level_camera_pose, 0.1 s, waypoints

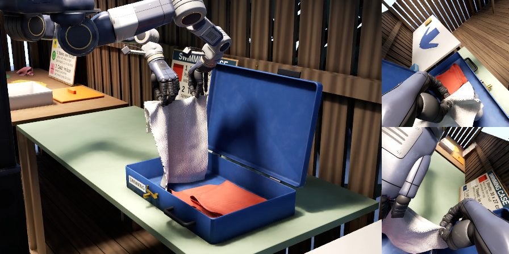R 16 380 1716, -2 100 2, -47 -3 88, 0, tips 16 42 122, 20 58 125, 3 57 124, -13 53 121, -28 55 110. L -103 384 1629, -2 100 3, -60 -3 80, 3, tips 16 -43 122, 20 -61 126, 4 -60 125, -12 -54 122, -28 -56 109. Base. Camera 716, 0 28 96, 100 1 0
R504595679498600502453497588000t500500500i500500500m500500500r500500500l500500500 L474596657498600503440497580003t500500500i500500500m500500500r500500500l500500500 B500500500

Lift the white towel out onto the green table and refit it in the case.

Rt502520490i500485494m501494497r500501500 L474596657498600503440496580000t502481491i500518493m500508496r499500500
